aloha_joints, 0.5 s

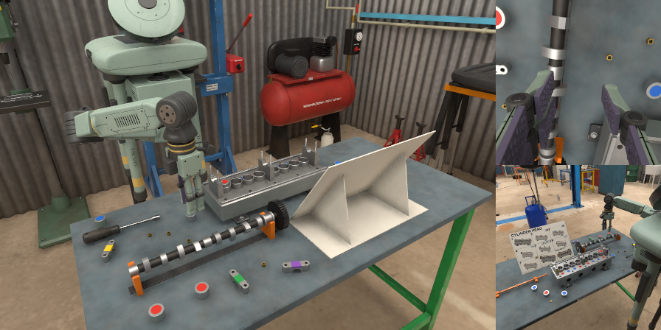R joints 66 109 -73 97 -68 104 -61, 692 -112 179, -1 1 -100, -99 -14 0, 44. Torso joints 601. Base. Camera 1382 -326 652, -77 43 -47, 50 86 -3
[1.144, 1.895, -1.269, 1.686, -1.192, 1.817, -1.068, 0.36, 0.601, 0.000, 0.000, 0.000]

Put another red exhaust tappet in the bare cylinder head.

[1.033, 1.838, -1.403, 1.306, -1.351, 1.797, -1.346, 0.39, 0.601, 0.000, 0.000, 0.000]
